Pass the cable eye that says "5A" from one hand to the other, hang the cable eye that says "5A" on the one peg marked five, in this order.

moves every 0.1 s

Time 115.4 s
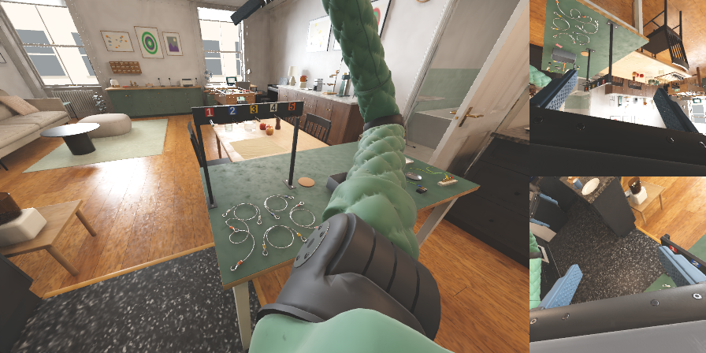C532 R479476379416554498514526596110e604546396 L363500310541567562426485566110e333547185

R502501501500500500495 L502500500
R502503499500499499500 L506503503500499500500
R502508498500499496482 L511508506499497500494
R502515497500498492500 L519516511498495499500
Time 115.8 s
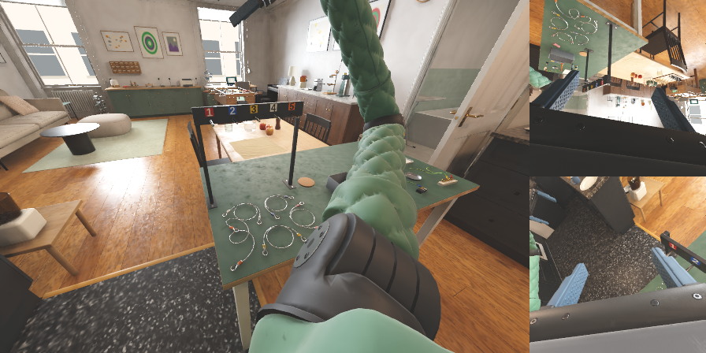C532 R479479378418558497514525596092e605546395 L366503311539568562424485564104e333548185

R501523496500496488485 L528524515498492499495
R501528495500495485500 L535530518497490499500
R501531494500495483486 L537532520497489499496
R501531493500495483500 L538532520497489498500
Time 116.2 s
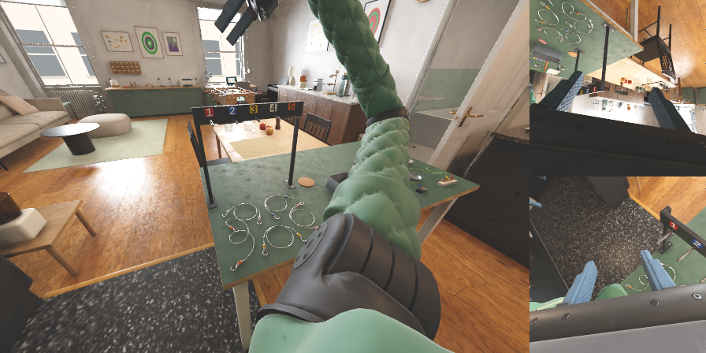C532 R478490376433574492513522597063e605541394 L380516319531570565415489552095e333550187

R501531493501495483486 L537532519497489498495
R501530494501495483500 L537532519497489499500
R502528494500495484495 L537532520497489499495
R502523496500496488500 L536532520497488498500
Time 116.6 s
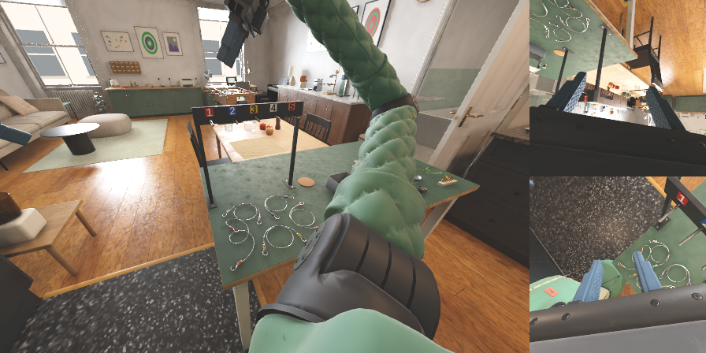C532 R478503373454588488511519598044e606532392 L395530327522572566407494537085e334549194

R502516497500497491500 L536532520497488498496
R503509499500498495500 L537532519496487499500
L536532518496485498495
R503501500500500500500 L537533519496484498500
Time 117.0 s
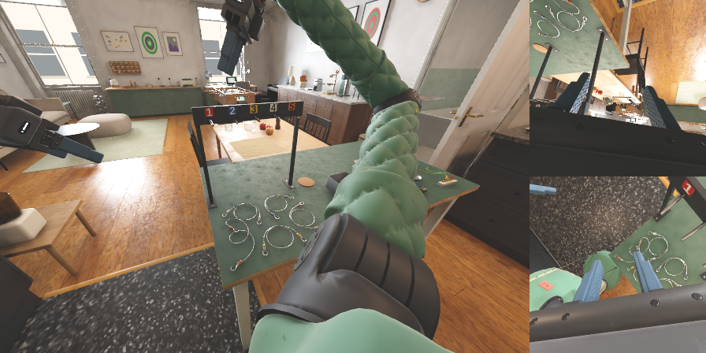C532 R478506372460591487509518598044e606529391 L408543334512575565402498520076e336548206

L535531518496485498495
L536532518496484498500
L536533518495484498496
R502500500 L536533518495484498500
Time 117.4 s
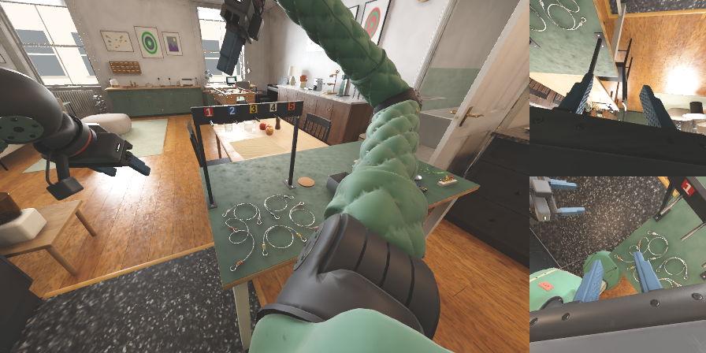C532 R478506372460591488510518598044e606529391 L423557342499579562400501497067e341546223

L536533518496484498495
L536532518496484498500
L536532518495483498496
L535531517495483498500
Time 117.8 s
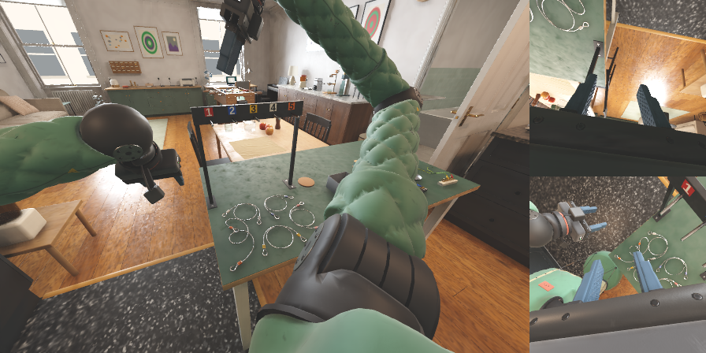C532 R477506372460591488510518598044e605528391 L439572350486584553405504469058e350546244

L535531516496483498496
L535531516496483498500e525510539
L535532516495482497495
L535532516495482497500
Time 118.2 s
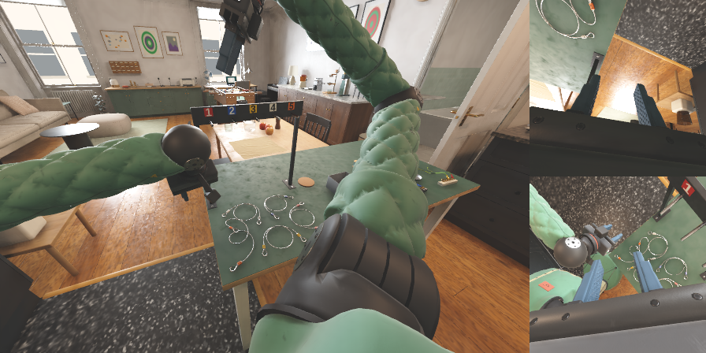C532 R477506372460591488510518598044e605528390 L453586357477588542417504445049e363548263

L535532516495482498496
L535530516495483498500e531504533
L535530516495483498495e533496531
L533531515496483498500e531506528
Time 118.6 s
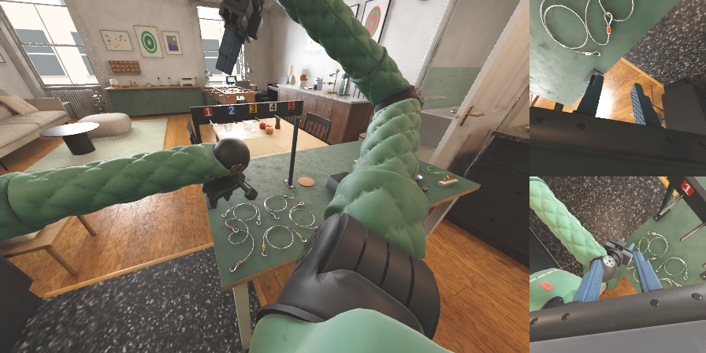C532 R477506371460591488510518598044e605527390 L468599363470591528434502425040e378549279

L533533513496484497496
L524535510497487498500
L514540507498492499500
L505536504499496499500
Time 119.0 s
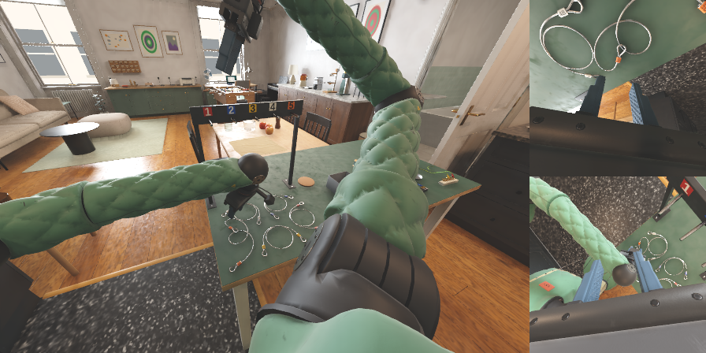C532 R477506371460591487510518598044e605527389 L476616368468593519447499415036e390558288

L501526501
L499515499
L500505499501501500497
L501501499501500500497
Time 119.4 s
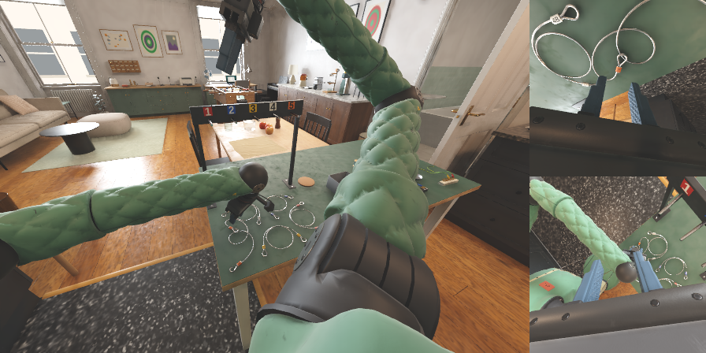C532 R477506371460591487510518598044e605527389 L476621368469593519448500415033e391562289

L501500498500500500500
hold
hold
L500500500
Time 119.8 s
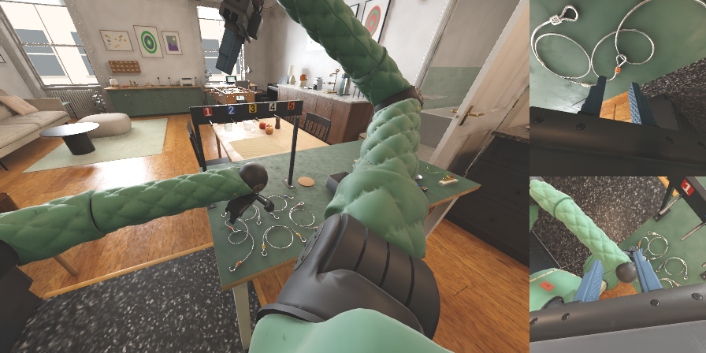C532 R477506371460591487510518598044e605527390 L476621368469593519448500415033e390562289

hold
hold
hold
hold
hold
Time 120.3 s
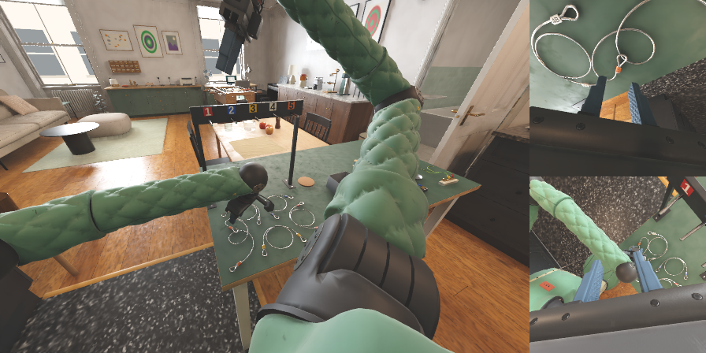C532 R477506371460591487510518598044e605527389 L476621368469593519448500415033e391562289

R502499496 L501499498
R503499496
L501499498
hold
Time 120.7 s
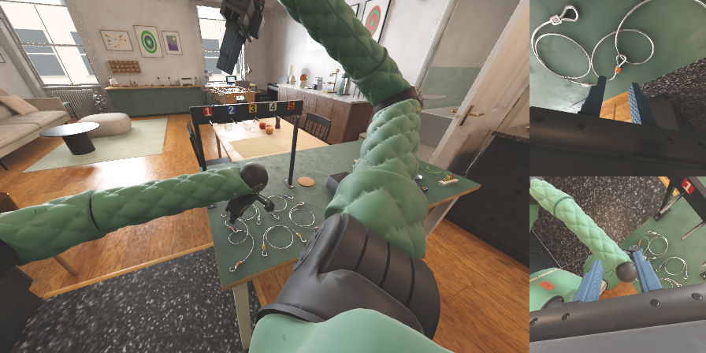C532 R478506371460591487510518598044e605528389 L476621368469593519448500415033e391562289

hold
L497507501500500500497
L494515503500500500491
L489524506
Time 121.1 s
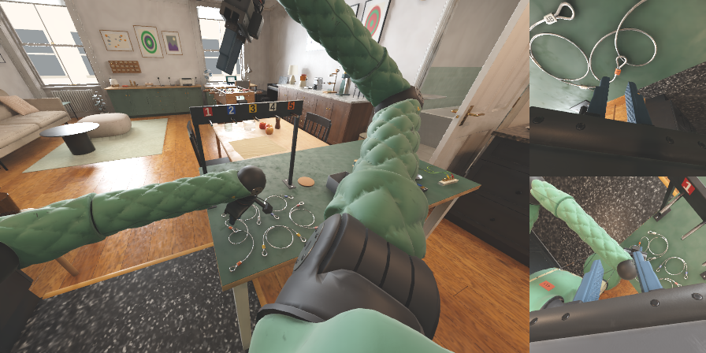C532 R478506371460591487510518598044e605528390 L475624369469593519448500415024e390563289

L486529507500501500500
L487529506
L491522504
L495515503
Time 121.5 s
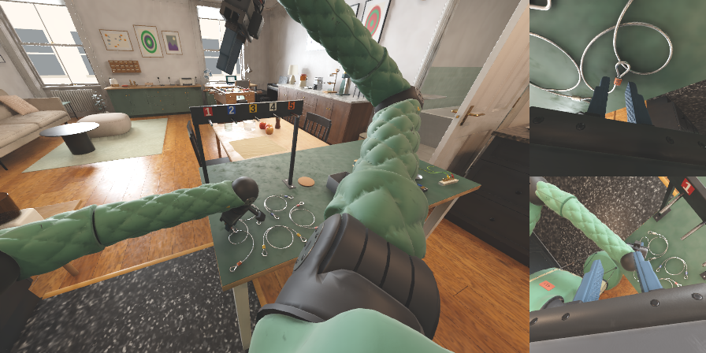C532 R478506371460591487510518598044e605528389 L469637372469593519447500415024e388569287

L498508501501500500497
L500503499
hold
L501500499500500500478
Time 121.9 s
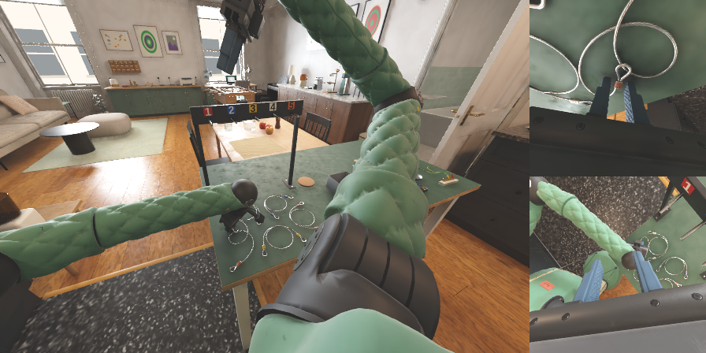C532 R478506371460591487510518598044e605528389 L469638372469593520447500415021e388570286

hold
hold
hold
hold
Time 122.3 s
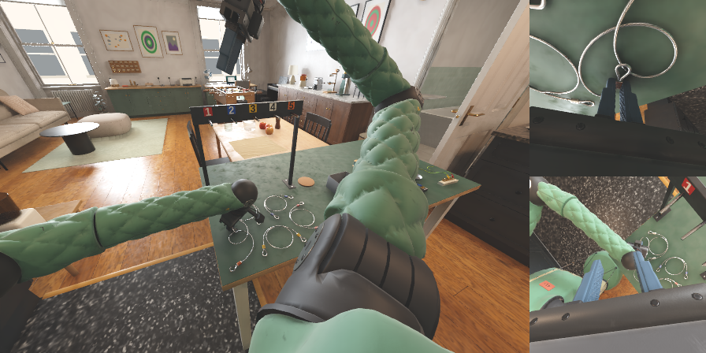C532 R478506371460591487510518598044e605528389 L469638372469593520447500415008e388570287

hold
L500493499
L500485499
L501472499
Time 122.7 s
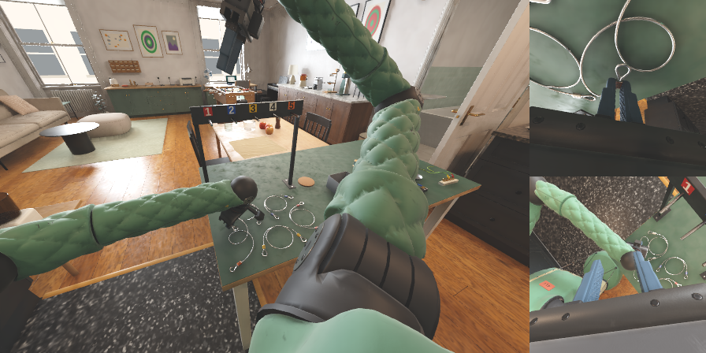C532 R478506371460591487510518598044e605528389 L469634372469593520447500415008e388568286

L501460499
L501451498499499498500
L500449496498498495500
L499448495496496491500
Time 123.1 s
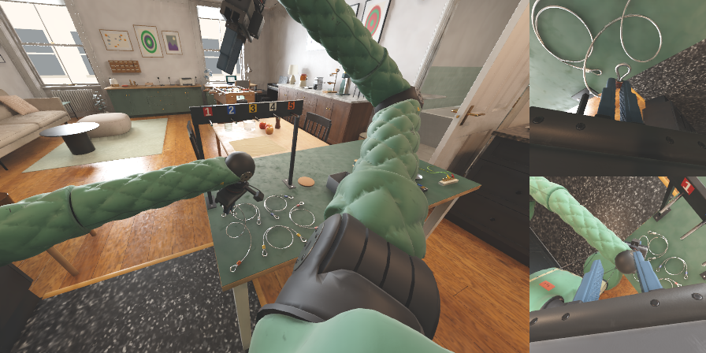C532 R478506371460591487510518598044e605528389 L469613371473595517449501414008e386560286

Re498487498 L497450494494495488500e486484489
Re495488500 L497449493493494485500e486477486
L498449492492494484500e485473486
L499449492492494483500e485475485
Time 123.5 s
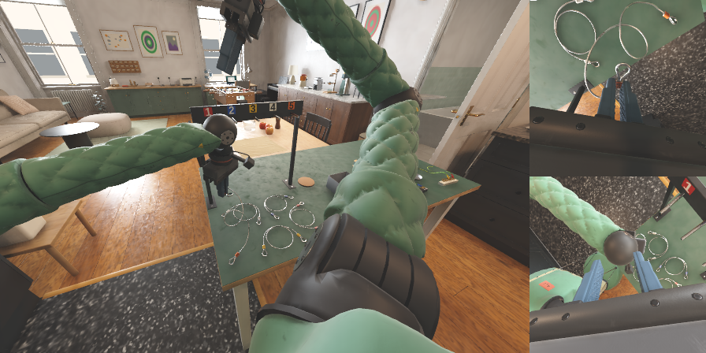C532 R478506371460591487510518598044e605528390 L467591368494600505456502410008e382549282

L499450493492493483500e486491487
L498452492492493483500e487496488
L498457492492493483500e487492487
L498463492492493483500e487496487
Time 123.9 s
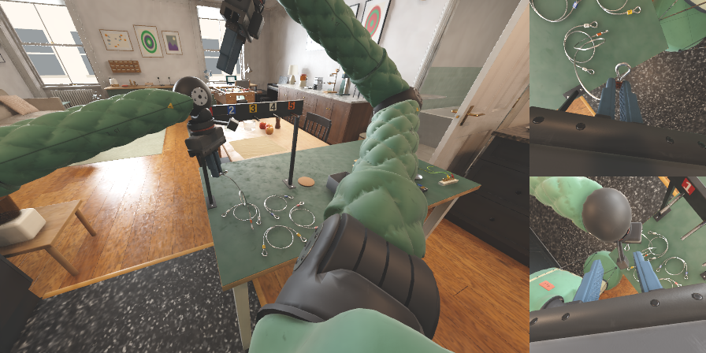C532 R478506371460591487510518598044e605528390 L467574366516599495465501406008e377541277

L497470493492494484500e487511489
L498476492492494484500e488523492
L497477493493493484500
L497479493492493483500
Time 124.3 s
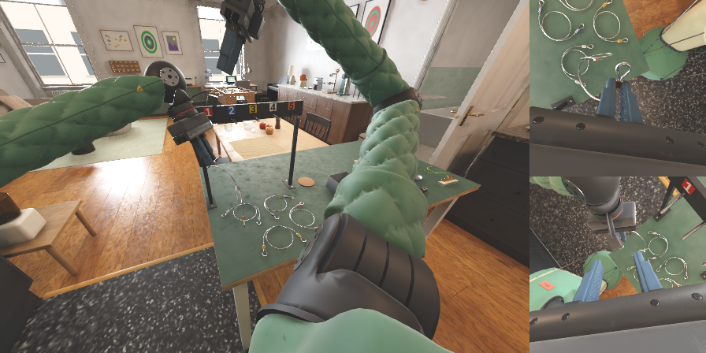C532 R478506371460591487510518598044e605528390 L465561363542590487476497403008e373546273

R501502499 L498482493492494483500
R499508496 L498485493492494483500
R495516492 L497487493493493483500
R490529487 L497490494492493483500
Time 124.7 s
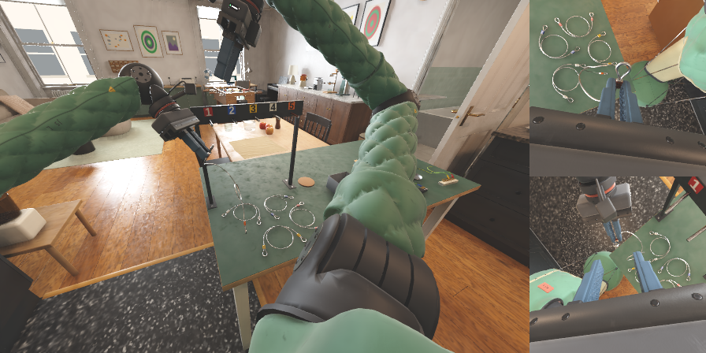C532 R476511369460591487510518598044e605530390 L463554360565574483484491402008e368555269

R485540483 L497491494492494484500
R484545482 L497492495493494485500
R485544483 L497492495494495486500
R489534486 L499495496496496490500e497528494
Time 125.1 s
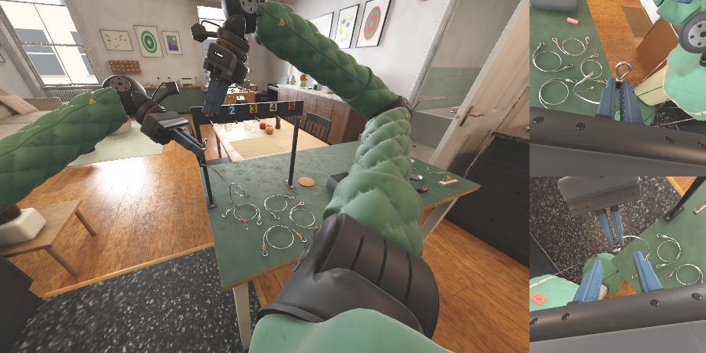C532 R468530361460591488510518598044e603535393 L461551358580557482489483402008e365566266

R493523490 L500497498497497494500
R498511495
L502499500500500499500
L502500500
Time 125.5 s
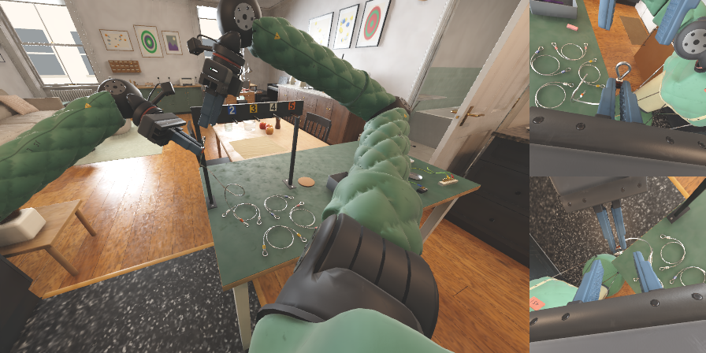C532 R466534360460591488510518598044e603536393 L461550357583553482490482402008e365570265

hold
hold
hold
R503501501 L502501501
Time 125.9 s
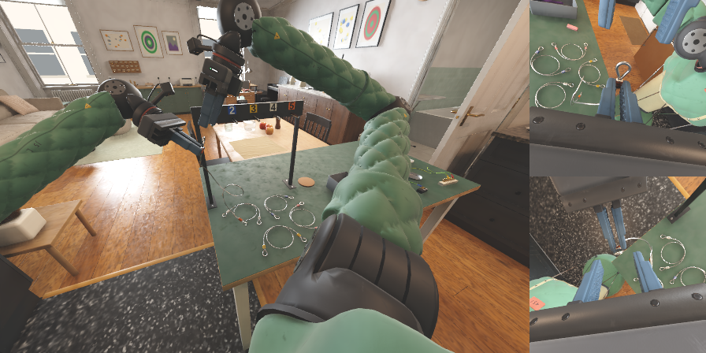C532 R466534360460591488510518598044e603535394 L461550357583553482490482402008e365571265

R503501503 L502501502
L502501502
hold
hold
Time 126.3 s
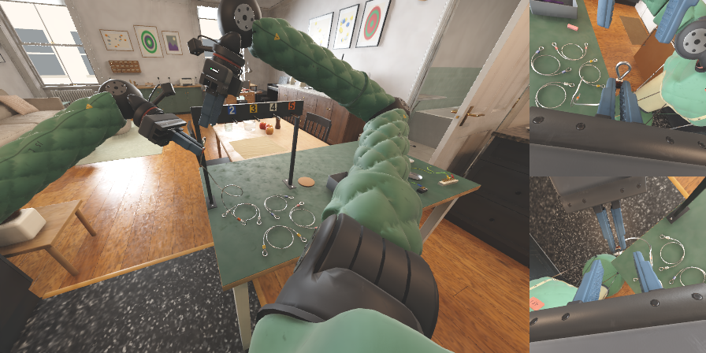C532 R466534360460591488510518598044e603536393 L461551358583553482490482402008e365571265

L502500500
hold
L502500500
hold
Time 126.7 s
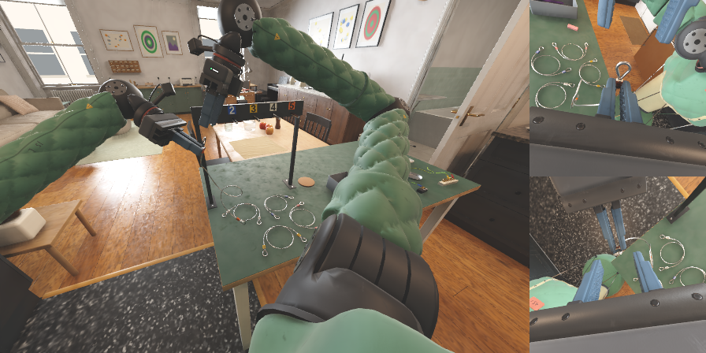C532 R467534360460591488510518598044e603536394 L461551358583553482490482402008e365571265

hold
hold
hold
hold
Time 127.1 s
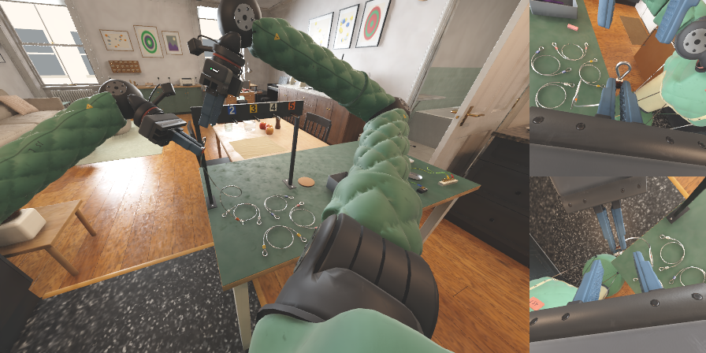C532 R466534360460591488510518598044e603536394 L461551358583553482490482402008e365571265

hold
hold
hold
R503500500
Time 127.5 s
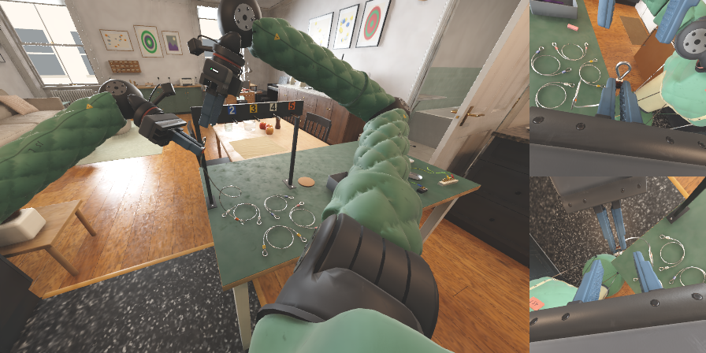C532 R466534360460591488510518598044e603536394 L461551358583553482490482402008e365571265

hold
hold
hold
hold
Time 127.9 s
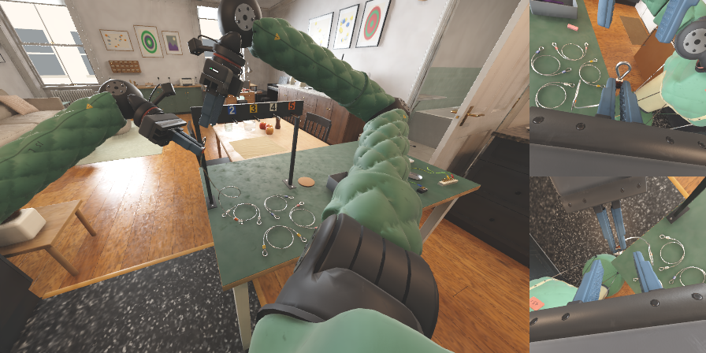C532 R467534360460591488510518598044e603536394 L461551358583553482490482402008e365571265

hold
hold
hold
hold
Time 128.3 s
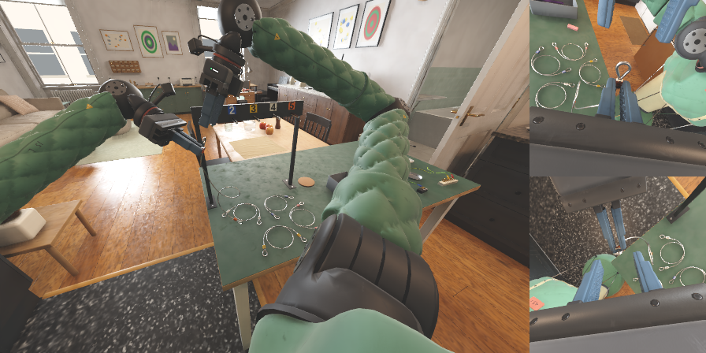C532 R467534360460591488510518598044e603536394 L461551358583553482490482402008e365571265

hold
hold
hold
hold
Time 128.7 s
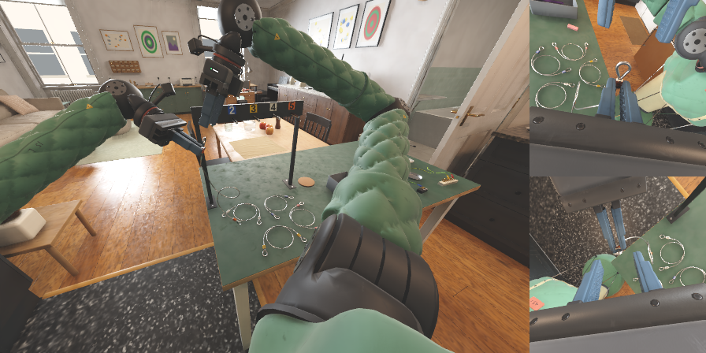C532 R467534360460591488510518598044e603536394 L461551358583553482490482402008e365571265

hold
hold
hold
hold
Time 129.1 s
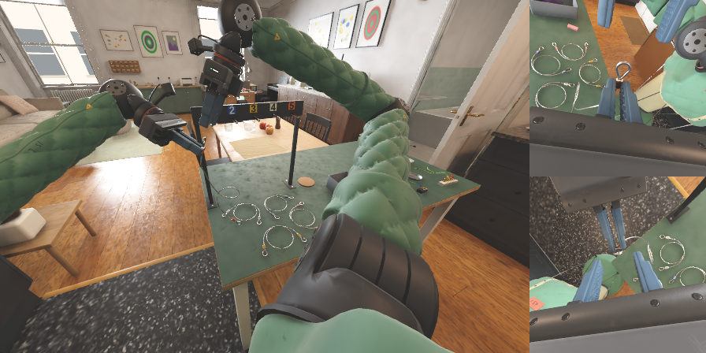C532 R467534360460591488510518598044e603536394 L461551358583553482490482402008e365571265

hold
hold
hold
hold
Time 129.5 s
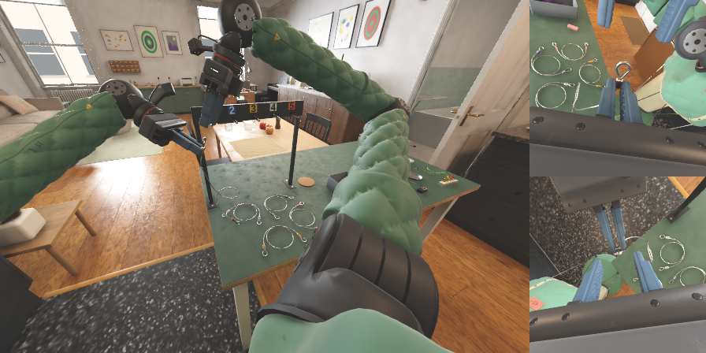C532 R467534360460591488510518598044e603536394 L461551358583553482490482402008e365571265

hold
hold
hold
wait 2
R501505499500499501497
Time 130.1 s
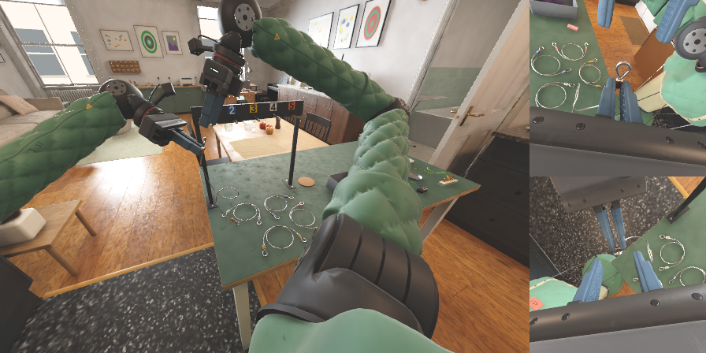C532 R467534360460591488510518598044e603536394 L461551358583553482490482402008e365571265

R500509498500498503500
R498515497501497505500
R497519497502496505493
R497519498501497504500
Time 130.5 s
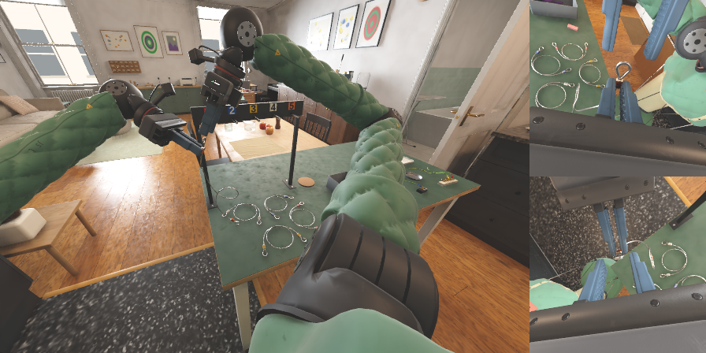C532 R465540359455589487504516599034e601545396 L461551358583553482490482402008e365571265

R497516498
R498510499500499501500
R500505498
R502502498
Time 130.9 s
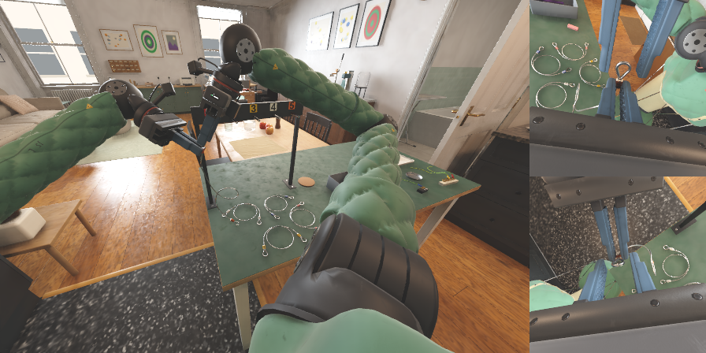C532 R463545358454588487502516599034e601549396 L461551358583553482490482402008e365571265

hold
R502500499
R502500499500500500466
hold
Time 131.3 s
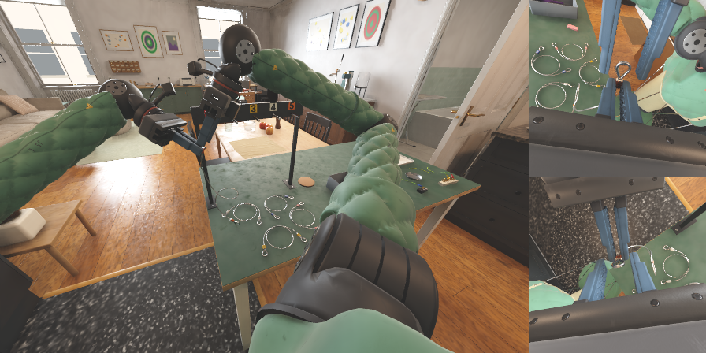C532 R463545358454588487502516599034e601549397 L461551358583553482490482402008e365571265

hold
hold
hold
hold
